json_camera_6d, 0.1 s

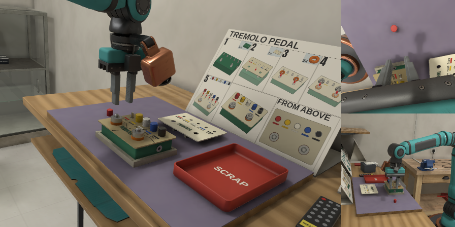R -118 -37 722, -11 93 34, 76 -14 63, 28. Camera 312, 11 -93 -34
{"arm": {"position": [-0.118, -0.037, 0.722], "rotation": [-0.635, -0.330, 0.698, 0.765, -0.142, 0.629], "gripper": 0.028}}

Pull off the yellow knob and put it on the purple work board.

{"arm": {"position": [-0.084, -0.034, 0.676], "rotation": [-0.636, -0.325, 0.700, 0.764, -0.142, 0.629], "gripper": 0.028}}
